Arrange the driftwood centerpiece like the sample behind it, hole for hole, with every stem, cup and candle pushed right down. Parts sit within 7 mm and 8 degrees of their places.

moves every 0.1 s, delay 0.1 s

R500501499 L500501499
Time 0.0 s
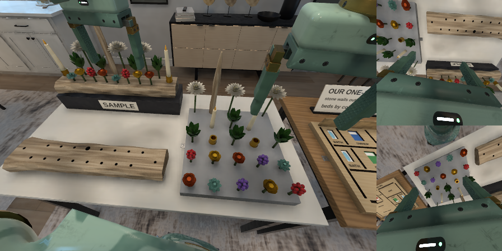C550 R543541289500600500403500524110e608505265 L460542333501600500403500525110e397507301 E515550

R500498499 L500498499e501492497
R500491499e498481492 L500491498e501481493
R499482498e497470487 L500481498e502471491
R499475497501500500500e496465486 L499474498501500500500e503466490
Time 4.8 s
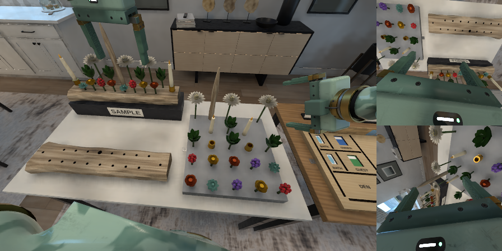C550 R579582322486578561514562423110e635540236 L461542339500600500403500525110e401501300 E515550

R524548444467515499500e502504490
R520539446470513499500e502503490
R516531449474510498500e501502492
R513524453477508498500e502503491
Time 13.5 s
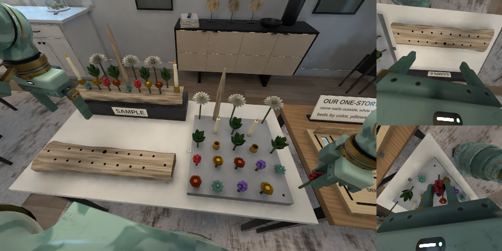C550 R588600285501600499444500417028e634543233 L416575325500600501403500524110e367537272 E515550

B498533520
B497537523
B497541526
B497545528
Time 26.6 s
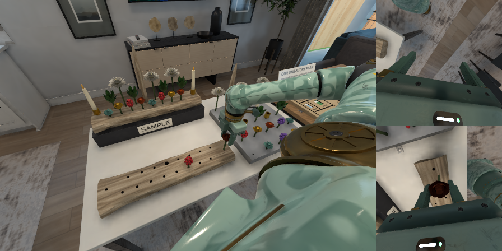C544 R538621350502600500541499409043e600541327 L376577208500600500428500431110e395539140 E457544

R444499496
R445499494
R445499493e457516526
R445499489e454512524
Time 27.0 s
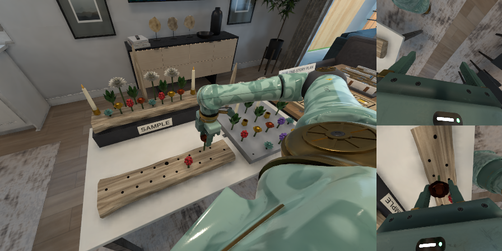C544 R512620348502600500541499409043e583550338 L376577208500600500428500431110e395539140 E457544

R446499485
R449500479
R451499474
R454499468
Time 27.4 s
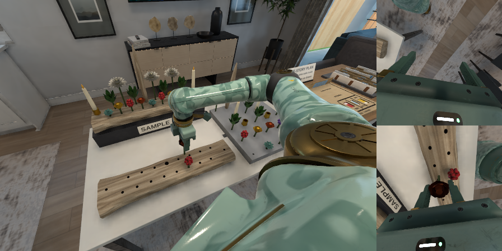C544 R491620339502600501541500409043e563555346 L376577208500600500428500431110e395539140 E457544

R459499464
R464500461
R471502462
R482507473
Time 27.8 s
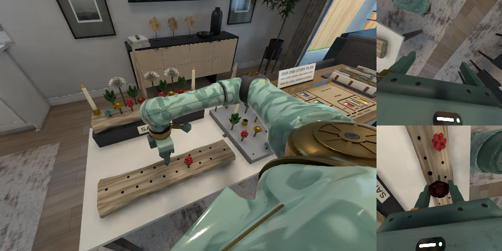C544 R478620326502600501541500409043e545558347 L376577208500600500428500431110e395539140 E457544

R492511487
R498510496
R500505499
hold
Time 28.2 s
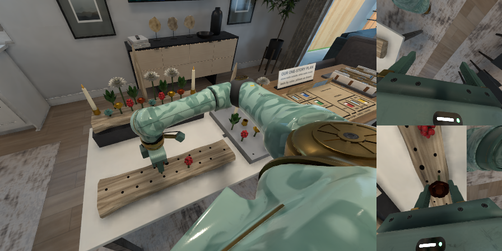C544 R475623322501600501541500409043e542560347 L376577208500600500428500431110e395539140 E457544

hold
R504506500
R507512501
R506515501
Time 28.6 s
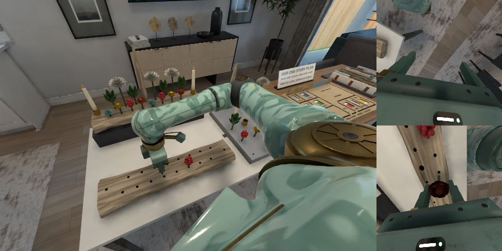C544 R477625322501600501541500409043e543561347 L376577208500600500428500431110e395539140 E457544

R503515501
R501517500
R500518500
R500518500
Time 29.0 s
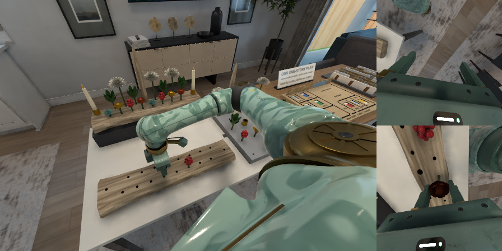C544 R478631323501600501541500409043e544565346 L376577208500600501428500431110e395539140 E457544

R500517499
R500515499
R500512500
R500507500
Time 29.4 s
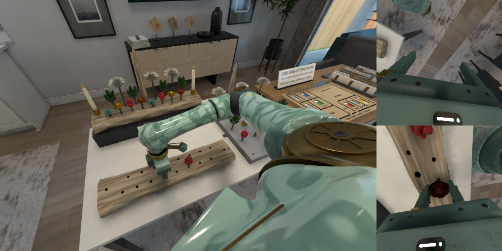C544 R478637322501600501541500409043e543568344 L376577208500600500428500431110e395539140 E457544

hold
hold
R501502500500500500513
hold
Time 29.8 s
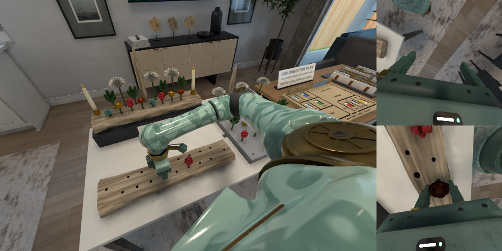C544 R478638322501600501541500409056e543568344 L376577208500600500428500431110e395539140 E457544

hold
hold
hold
R500495500
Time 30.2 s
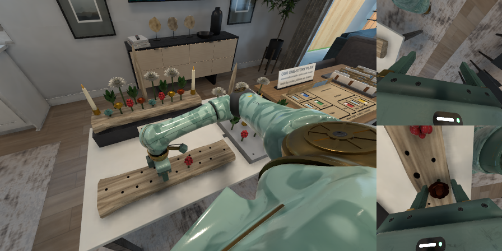C544 R478637322501600501541500409056e544568344 L376577208500600500428500431110e395539140 E457544

R500488500
R503476502
R508465504
R522470512
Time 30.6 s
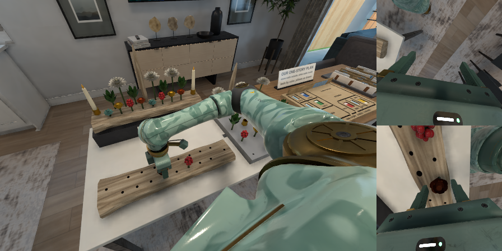C544 R479628323501600501541501409056e546563346 L376577208500600500428500431110e395539140 E457544

R539486520
R550498525
R553501527
R552501527
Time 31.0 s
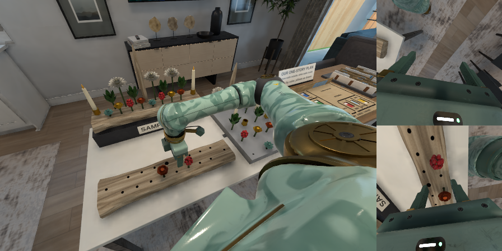C544 R500624334501600501541500409056e566557345 L376577208500600501428500431110e395539140 E457544

R552502527500500499506
R552501527
R552501527
R552502527
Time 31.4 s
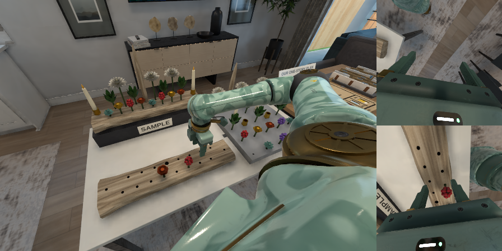C544 R519624343501600500541499409056e586550337 L376577208500600501428500431110e395539140 E457544

R552501527
R552501527
R552501527
R552501527
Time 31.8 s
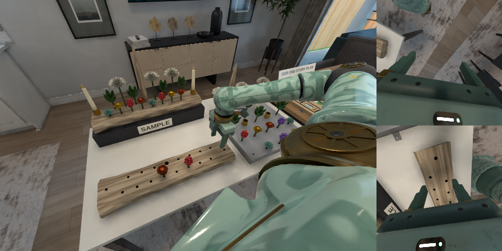C544 R540624354502600500541499409062e599542327 L376577208500600501428500431110e395539140 E457544

R551501527
R552501527
R552501527e513494485
R552501527
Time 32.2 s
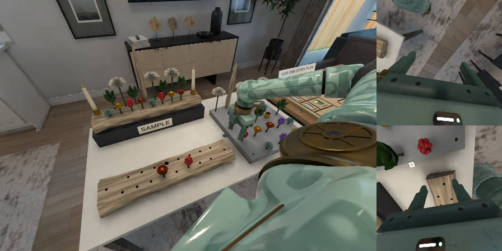C544 R564624367502600499541498409062e606537320 L376577208500600501428500431110e395539140 E457544

R551501527
R552502527
R551502527
R549506526
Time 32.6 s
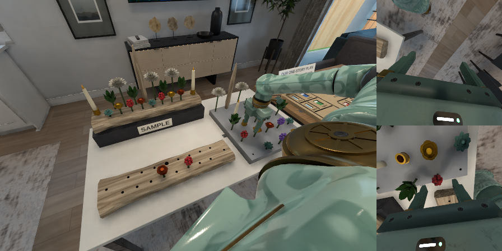C544 R583624376502600498541498409062e607537318 L376577208500600501428500431110e395539140 E457544

R544513523
R530518516
R514520508
R503514502
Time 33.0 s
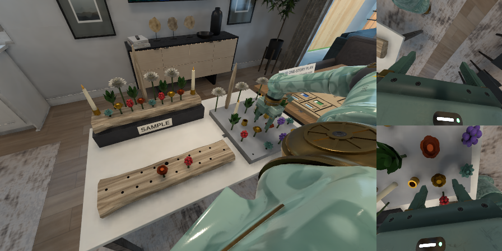C544 R596630383501600498541498409062e604540322 L376577208500600501428500431110e395539140 E457544

R500507500
R500502500500501500500
hold
hold
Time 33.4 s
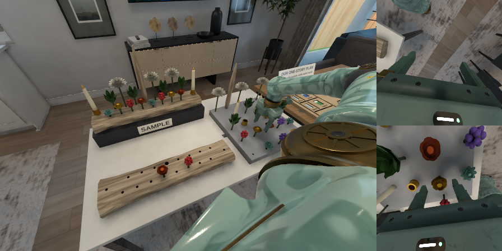C544 R597631383502600498540498408062e603541323 L376577208500600500428500431110e395539140 E457544

R496512499
R493523498
R494526498
R497523499
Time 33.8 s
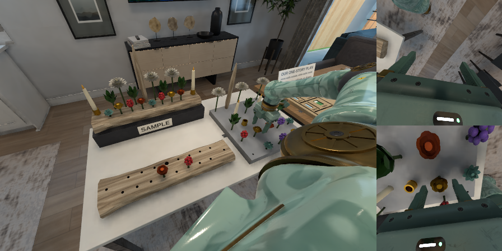C544 R595639383502600498540498408062e601543325 L376577208500600500428500431110e395539140 E457544

R499516499
R500510499
hold
hold
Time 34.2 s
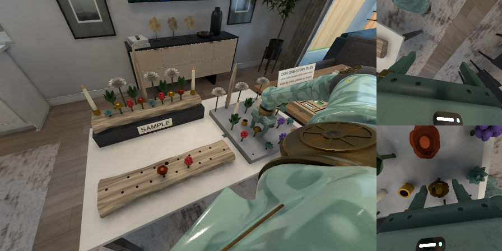C544 R595643382502600498540498408062e599545327 L376577208500600501428500431110e395539140 E457544

hold
R500501500501500500478
hold
hold
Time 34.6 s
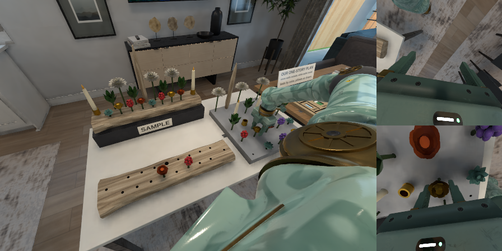C544 R594643382502600499540499408043e600544327 L376577208500600500428500431110e395539140 E457544

hold
R500497500
R500491500500500500496
R500482500
R500475500
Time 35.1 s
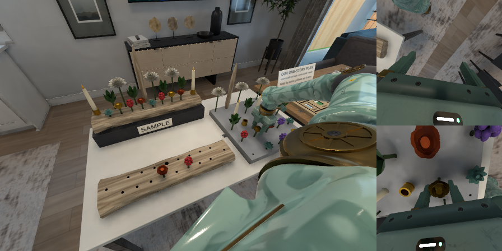C544 R594640382502600499540498408043e601543325 L376577208500600500428500431110e395539140 E457544

R500469500
R501464500
R498457499e513490484
R493451498e513491482
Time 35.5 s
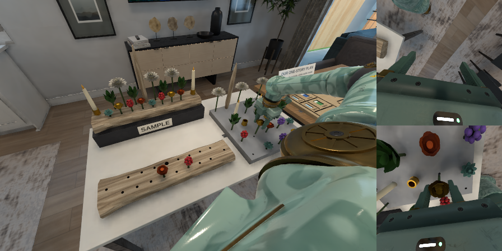C544 R594623382502600500540499408043e606538319 L376577208500600500428500431110e395539140 E457544

R482453494
R468462489
R456476485
R449490483
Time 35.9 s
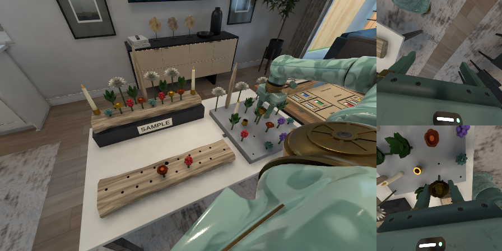C544 R585607380502600500540499408043e609534315 L376577208500600500428500431110e395539140 E457544

R446501482
R444506482
R445507482
R445507482
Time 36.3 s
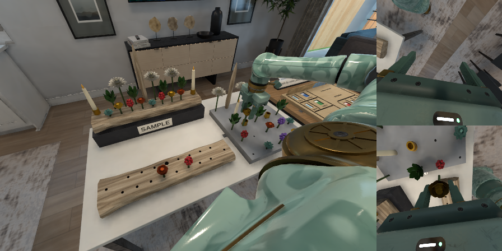C544 R563607373502600500540499408043e605536320 L376577208500600500428500431110e395539140 E457544

R446507482
R445506482
R446506482
R446507482
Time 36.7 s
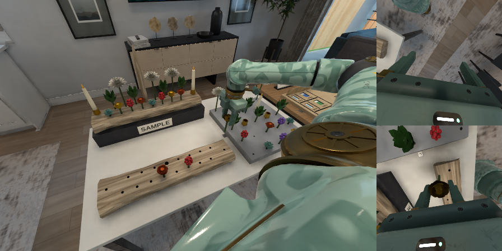C544 R540609366502600500540500408043e597542329 L376577208500600500428500431110e395539140 E457544

R446507482
R446506482e466516523
R446506482
R446506482
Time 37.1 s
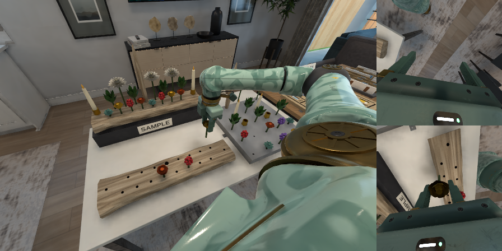C544 R517611359502600501540500408043e582549339 L376577208500600500428500431110e395539140 E457544

R447507482
R447506482
R447506480
R448506477
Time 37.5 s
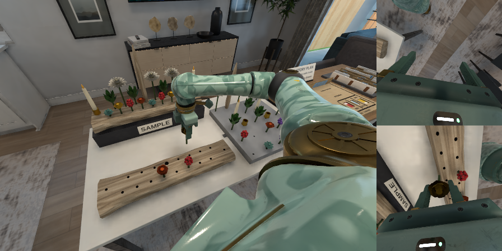C544 R495614352502600501540500408043e563556346 L376577208500600500428500431110e395539140 E457544

R450506474
R452505471
R455506467
R457506463
